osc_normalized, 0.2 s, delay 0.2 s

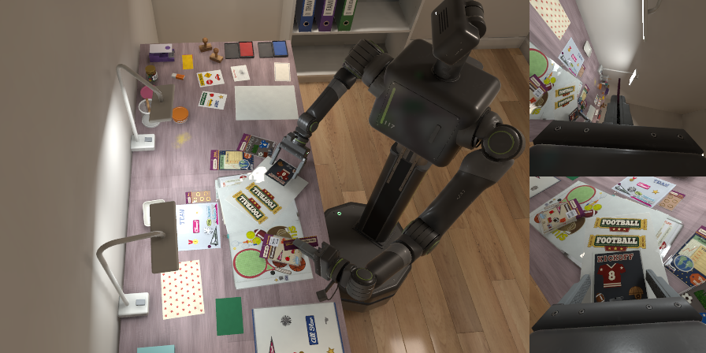R 230 -371 69, 68 3 -74, 3 -100 -1, 101. L 606 -61 392, -2 -98 -20, 3 -20 98, 2. Camera 1161 189 1596, -46 -32 -83, -63 77 5

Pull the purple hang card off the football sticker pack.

[0.000, 0.000, 0.000, 0.000, 0.000, 0.000, -0.72, 0.004, -0.001, -0.002, 0.000, 0.000, 0.000, 1.00]
